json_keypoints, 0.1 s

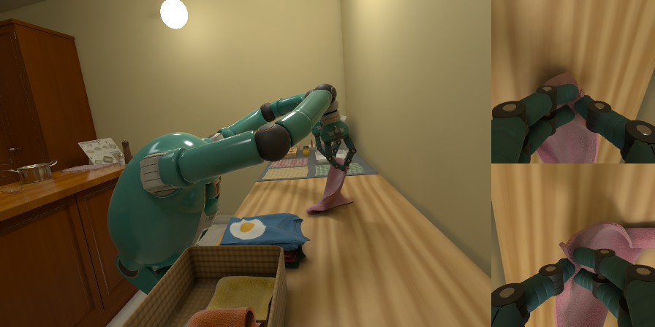R 612 13 952, 20 3 -98, -97 -10 -20, 0, tips 0 -6 146, 12 8 146, -12 7 148. L 588 205 953, 21 -10 -97, 98 4 21, 0, tips 0 9 146, 12 -4 146, -12 -5 147. Base. Camera 512 -887 1156, -24 95 -18, 97 22 -12
{"right": {"points": [587.9, 8.7, 1069.2, 621.8, 13.7, 953.7, 602.3, 11.7, 949.7], "thumb": [0.0, -6.2, 145.9], "index": [11.5, 8.2, 145.9], "middle": [-11.5, 7.2, 147.6]}, "left": {"points": [562.3, 216.8, 1070.0, 597.5, 205.7, 955.4, 578.0, 204.9, 951.2], "thumb": [0.0, 9.4, 145.9], "index": [11.5, -4.0, 146.0], "middle": [-11.5, -5.0, 147.0]}, "base": [0.0, 0.0, 0.000]}

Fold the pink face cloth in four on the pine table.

{"right": {"points": [577.1, -3.8, 1103.6, 618.5, 0.3, 990.5, 599.0, -1.0, 985.2], "thumb": [0.0, 11.1, 137.2], "index": [11.5, -2.6, 141.4], "middle": [-11.5, -8.2, 140.8]}, "left": {"points": [559.0, 199.3, 1100.7, 601.3, 191.9, 988.2, 581.6, 191.4, 982.7], "thumb": [0.0, -8.1, 137.1], "index": [11.5, 7.8, 140.1], "middle": [-11.5, 9.0, 140.5]}, "base": [0.0, 0.1, 0.000]}
